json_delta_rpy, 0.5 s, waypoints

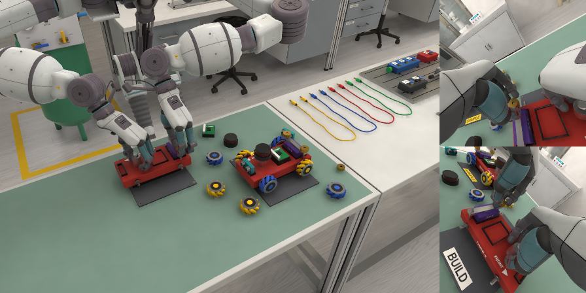R 564 -282 75, -1 0 -100, 88 48 0, 28, tips 22 35 152, 33 83 154, 9 84 154. L 608 -160 107, 4 0 -100, -98 -17 -4, 21, tips 21 -37 153, 34 -79 155, 9 -79 155. Base. Camera 1369 -455 780, -67 38 -64, 50 86 -1

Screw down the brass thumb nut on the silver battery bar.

{"right": {"position": {"x": -0.7, "y": -1.5, "z": -10.7}, "rotation": {"roll": -0.1, "pitch": 0.2, "yaw": -0.1}, "grip": 0.28, "thumb": {"thumb_x": 0.0, "thumb_y": -3.3, "thumb_z": 1.0}, "index": {"index_x": 0.3, "index_y": 1.4, "index_z": 1.2}, "middle": {"middle_x": 0.0, "middle_y": 0.5, "middle_z": 0.3}}, "left": {"position": {"x": 1.6, "y": -0.1, "z": -2.7}, "rotation": {"roll": 0.0, "pitch": -0.2, "yaw": -39.5}, "grip": 0.01, "thumb": {"thumb_x": 0.9, "thumb_y": -16.8, "thumb_z": -4.5}, "index": {"index_x": -1.7, "index_y": 7.7, "index_z": -2.6}, "middle": {"middle_x": -0.5, "middle_y": 8.0, "middle_z": -3.2}}}
